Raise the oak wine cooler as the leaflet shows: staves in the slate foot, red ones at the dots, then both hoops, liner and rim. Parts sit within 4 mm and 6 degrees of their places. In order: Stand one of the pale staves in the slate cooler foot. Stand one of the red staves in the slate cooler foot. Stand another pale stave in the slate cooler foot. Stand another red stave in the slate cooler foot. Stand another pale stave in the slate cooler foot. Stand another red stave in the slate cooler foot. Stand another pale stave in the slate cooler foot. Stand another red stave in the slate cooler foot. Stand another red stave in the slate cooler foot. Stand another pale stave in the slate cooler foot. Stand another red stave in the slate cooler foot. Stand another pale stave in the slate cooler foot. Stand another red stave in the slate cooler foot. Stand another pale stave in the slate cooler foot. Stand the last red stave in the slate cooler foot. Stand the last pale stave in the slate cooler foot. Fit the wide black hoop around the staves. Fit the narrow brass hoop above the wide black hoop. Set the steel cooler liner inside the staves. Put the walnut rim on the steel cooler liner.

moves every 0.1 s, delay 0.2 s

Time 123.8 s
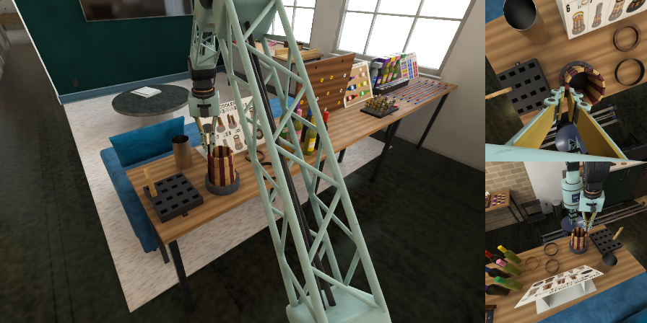C537 R459647471500600500599500510008e492496379

hold
hold
R500505502
R500510504
R500514504
R500515502
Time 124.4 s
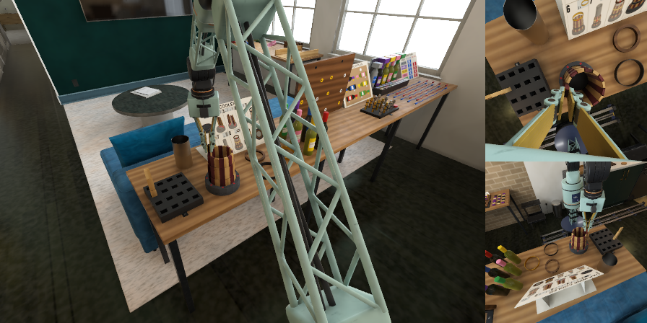C537 R459649472500600500599500511008e491497380

R500516500
R500516500
R500513500
R500511500
R500507499
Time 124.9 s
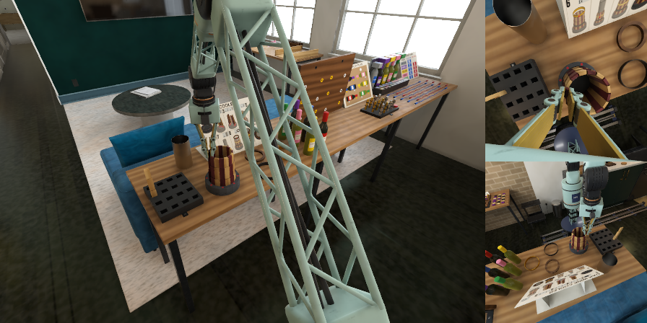C537 R459656473500600500599500511008e490501383

hold
R500501500
hold
R500501500500500500517
R500501500
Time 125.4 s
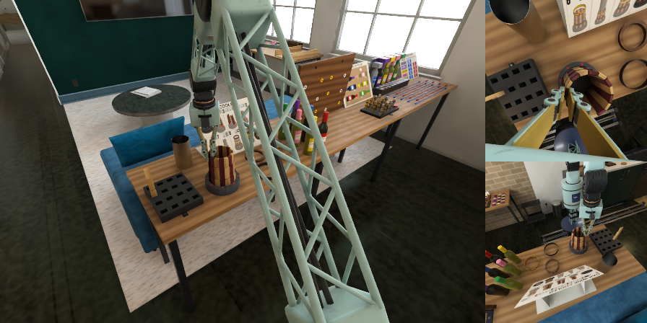C537 R459658473500600500599500511008e490502384

hold
hold
hold
hold
R500499500
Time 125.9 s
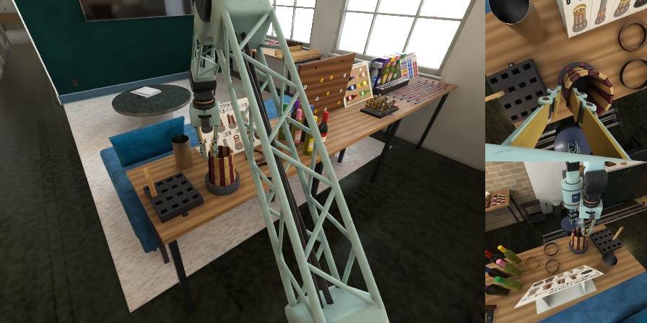C537 R459658473500600500599500511026e490502384

R500491500
R499482500
R496470498
R492465496
R484471493499496500500
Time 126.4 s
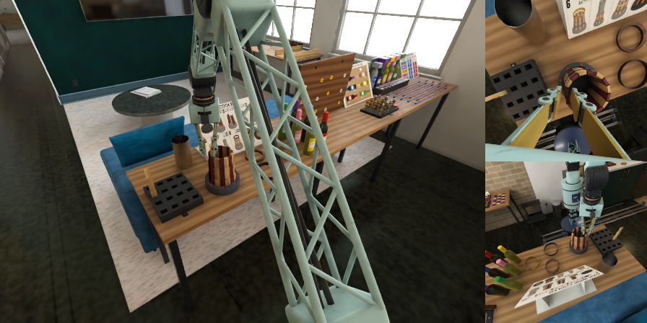C537 R458653473500600500599500511026e490500383

R477485491499489500500
R468497488499476500500
R462499484500464500500
R459500483500457500500
R459501482500454500500
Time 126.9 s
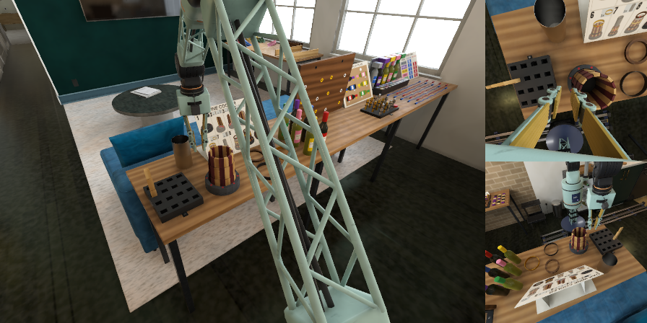C537 R445643467500600500591500541026e484495376

R459500482500453500500
R459500483500452500500
R459500483499452501500
R459501483499453501500
R459500484500453501500
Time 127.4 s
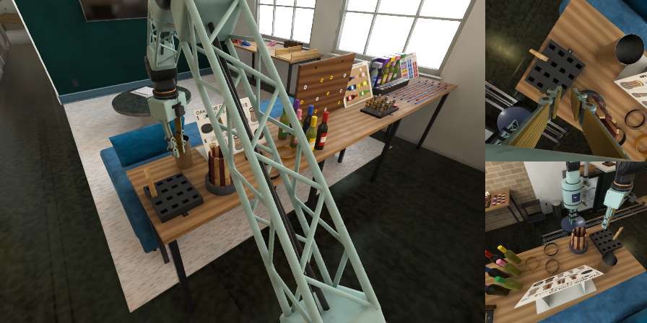C537 R426643459501600500537499593026e474496371

R459500483500453501500
R462500484499458501500
R465501485499465501500
R469503487500476501500
R474508489500485501500
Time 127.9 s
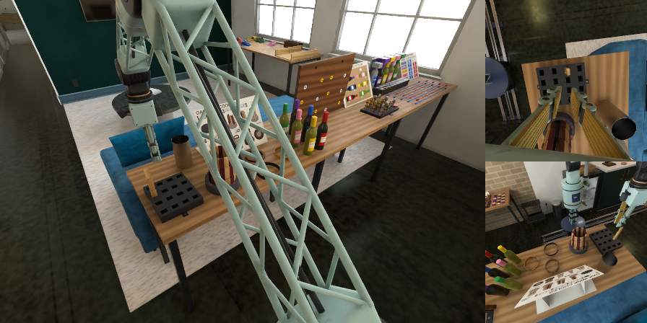C537 R405643450501600500458500591026e463498367

R482520493
R489531496
R495529498500500501500
R498519499
hold
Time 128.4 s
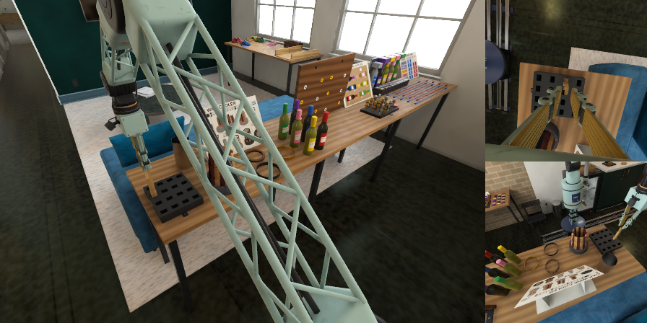C537 R395653446501600500441501581026e455504367

R501504500
hold
R500500500
hold
hold
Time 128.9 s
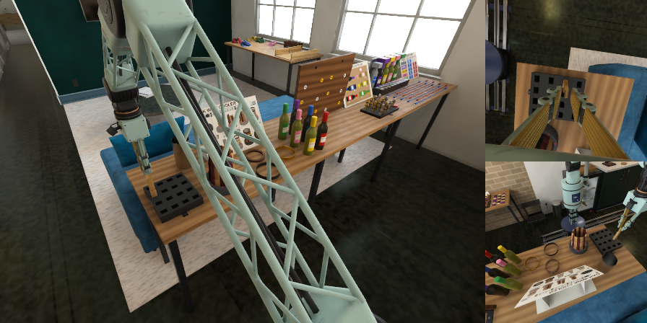C537 R394656446500600500441500581026e454506368

R500500500500500500474
hold
hold
hold
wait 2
R500495500
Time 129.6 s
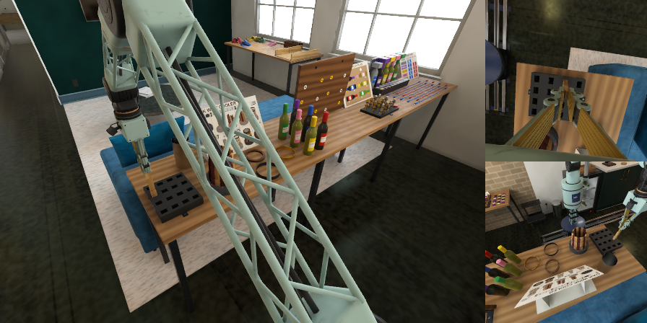C537 R394656446500600500441500581009e454506368

R500487500
R500474500
R500462500
R505460501499501500500
R512470504499503500500
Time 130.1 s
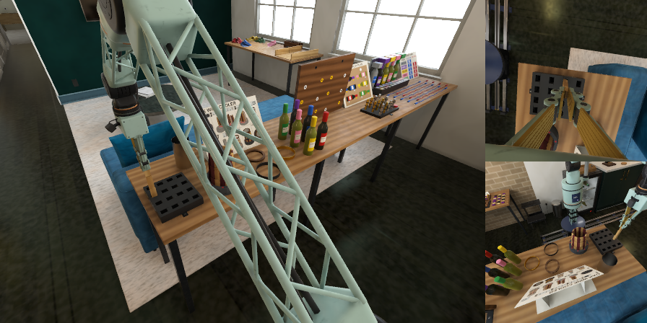C537 R394651446500600501441500581009e455503366

R522486508499511500500
R531497510499523500500
R536502512500535500500
R538503512500542499500
R539502512500545499500
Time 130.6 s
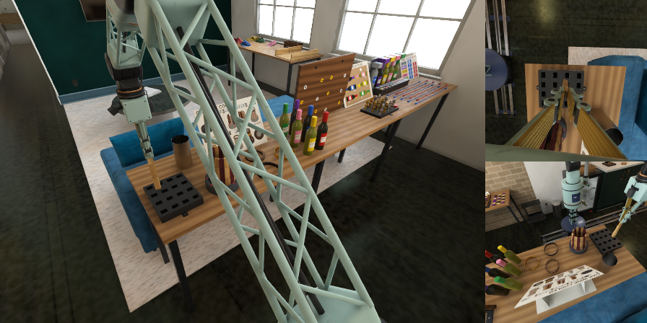C537 R403639449500600500456500590009e462496364

R540502512500547499500
R540502512500547499500
R539502512500547499500
R538503512500545499500
R537502512500542499500
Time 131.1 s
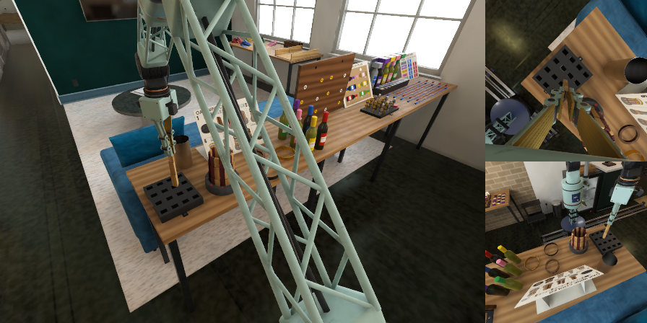C537 R423640455499600500535500594009e473493368

R534502511500534499500
R530502510500524499500
R529503511500513499500
R531505514500505499500
R530505514
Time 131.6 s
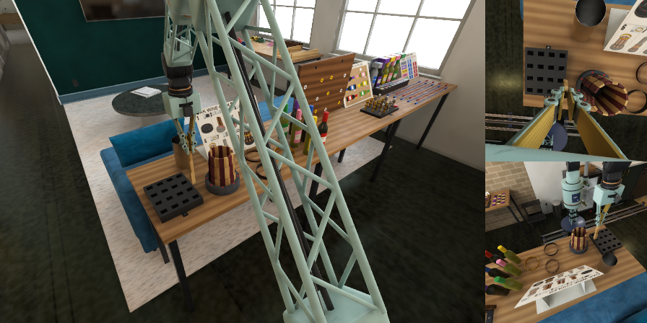C537 R441641461499600500586501552009e483492371

R522504511
R512502506
R504501503
hold
hold
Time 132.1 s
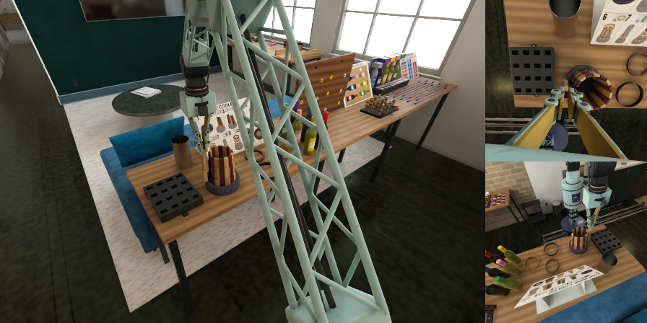C537 R454643466499600499588501548009e489493375

hold
hold
R506501503
R512503507
R515506509499500501500
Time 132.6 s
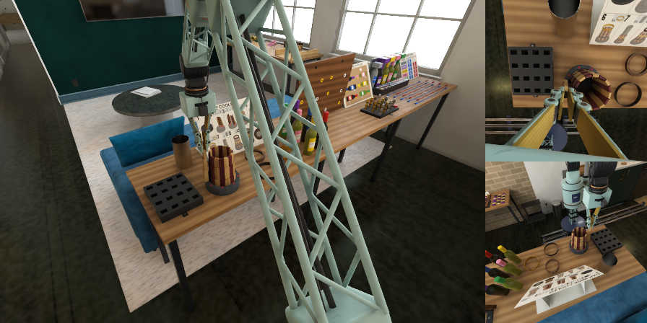C537 R454643466500600500588500548009e489493375

R514509509
R510513505
R504516502
R500516500
R500514499
